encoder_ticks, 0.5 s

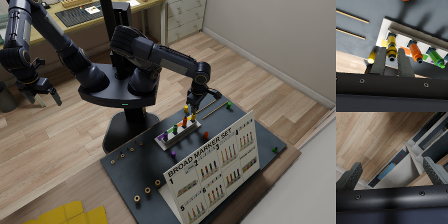R joints -29 8 -16 101 -18 78 18, 390 -200 1077, 0 0 -100, 0 100 0, 110. L joints -33 46 -112 108 40 72 154, 296 452 992, 0 1 -100, 85 -52 0, 20. Torso joints 495. Base. Camera 905 366 1726, -62 -4 -78, -9 100 2
1717,2134,1872,3192,1844,2932,2256,110,1669,2574,779,3279,2508,2864,3802,20,495,0,0,2048

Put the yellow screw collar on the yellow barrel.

1717,2134,1872,3192,1844,2932,2256,110,1678,2575,795,3290,2516,2847,3796,17,495,0,0,2048
